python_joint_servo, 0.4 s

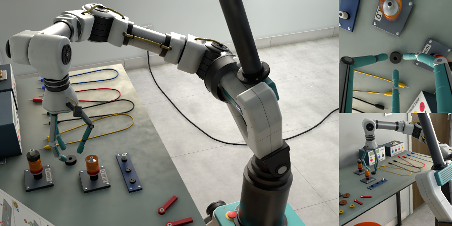R joints 133 24 -90 81 -73 101 -115, 634 -21 37, 0 0 -100, 99 -12 0, 39, tips 0 -26 199, 22 13 199, -23 14 200. Torso joints 95. Camera 668 879 766, -27 -77 -57, -94 33 0
arm.servo_j([2.328, 0.426, -1.579, 1.412, -1.271, 1.760, -2.012])
arm.gripper.move(0.039)
arm.move_thumb(0.000, -0.026, 0.199)
arm.move_index(0.022, 0.013, 0.199)
arm.move_middle(-0.023, 0.014, 0.200)
torso.move(0.095)

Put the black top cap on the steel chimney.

arm.servo_j([2.317, 0.429, -1.582, 1.423, -1.278, 1.750, -2.004])
arm.gripper.move(0.040)
arm.move_middle(-0.022, 0.014, 0.200)
